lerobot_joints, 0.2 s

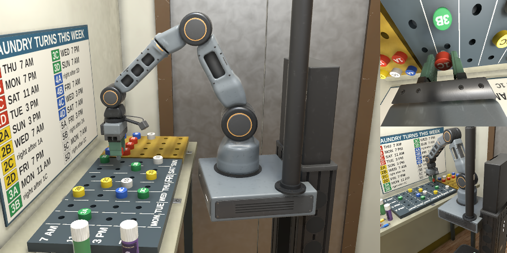R joints 10 18 115 0 46 1, 456 -72 88, 0 0 -100, 19 98 0, 32. Torso joints 540. Base. Camera 328 1158 540, -9 -95 -29, -99 10 -2
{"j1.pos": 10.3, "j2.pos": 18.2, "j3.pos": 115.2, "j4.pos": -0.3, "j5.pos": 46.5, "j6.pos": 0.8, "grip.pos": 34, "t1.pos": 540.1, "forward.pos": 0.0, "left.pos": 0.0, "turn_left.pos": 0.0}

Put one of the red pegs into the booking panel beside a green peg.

{"j1.pos": 9.2, "j2.pos": 19.3, "j3.pos": 114.9, "j4.pos": 0.0, "j5.pos": 45.7, "j6.pos": 1.7, "grip.pos": 24, "t1.pos": 540.1, "forward.pos": 0.0, "left.pos": 0.0, "turn_left.pos": 0.0}
